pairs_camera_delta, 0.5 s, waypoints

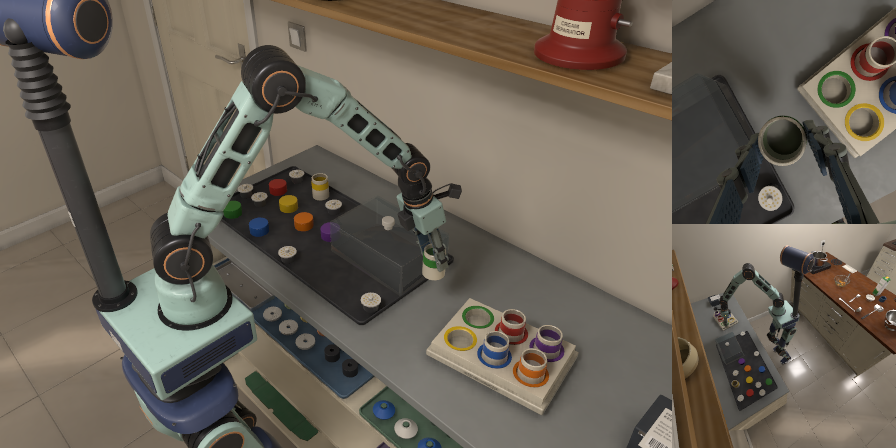R 228 73 1390, 28 69 66, 45 51 -73, 53. Base. Camera 1865, -5 -81 -59

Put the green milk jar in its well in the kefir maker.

position x=+99 y=+77 z=-34 rotation rx=+0.6 ry=+11.3 rz=+7.7 grip=-9 | base forward=+0 left=+0 turn_left=+0.0
